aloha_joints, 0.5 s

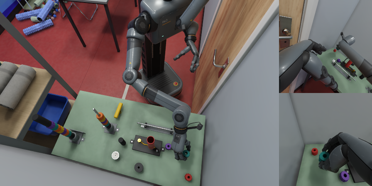R joints 46 46 -40 75 21 -69 111, 774 -349 133, 48 21 -85, 40 -92 0, 31, tips 17 23 124, 26 70 125, 6 70 124, -13 41 57. L joints 151 35 -113 144 -146 58 33, 381 -99 265, 24 -83 -50, -97 -26 -3, 96, tips 17 13 122, 29 -106 124, 6 -107 125, -18 -107 121. Torso joints 581. Base. Camera 787 -549 1051, -43 16 -89, 49 87 -8
[2.631, 0.616, -1.965, 2.509, -2.550, 1.021, 0.572, 1.00, 0.017, 0.013, 0.122, 0.029, -0.106, 0.124, 0.006, -0.107, 0.125, -0.018, -0.107, 0.121, 0.811, 0.808, -0.703, 1.308, 0.363, -1.206, 1.944, 0.32, 0.017, 0.023, 0.124, 0.026, 0.070, 0.125, 0.006, 0.070, 0.124, -0.013, 0.041, 0.057, 0.581, 0.000, 0.000, 0.000]

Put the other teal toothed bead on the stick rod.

[2.630, 0.614, -1.964, 2.509, -2.549, 1.023, 0.573, 1.00, 0.017, 0.013, 0.122, 0.029, -0.106, 0.124, 0.006, -0.107, 0.125, -0.018, -0.107, 0.121, 0.698, 1.044, -0.508, 1.653, 0.495, -1.445, 1.930, 0.17, 0.018, 0.039, 0.120, 0.025, 0.061, 0.123, 0.006, 0.063, 0.122, -0.013, 0.041, 0.057, 0.582, 0.000, 0.000, 0.000]
